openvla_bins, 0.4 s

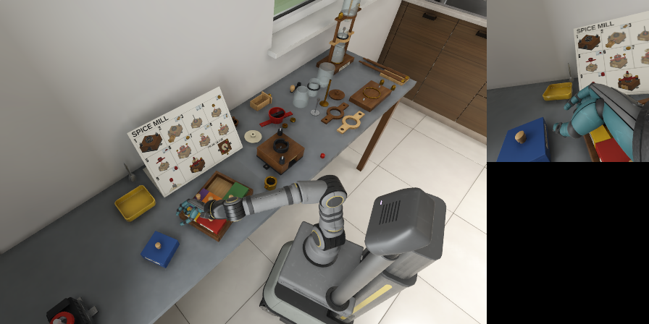R -220 196 992, -72 66 21, -47 -69 55, 18, tips 12 18 105, 13 61 105, 5 37 62. Base. Camera 1856, -1 -62 -79

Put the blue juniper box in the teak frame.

114 160 118 127 135 144 58 128 128 128 128 128 128 128 128 128 128 128 128
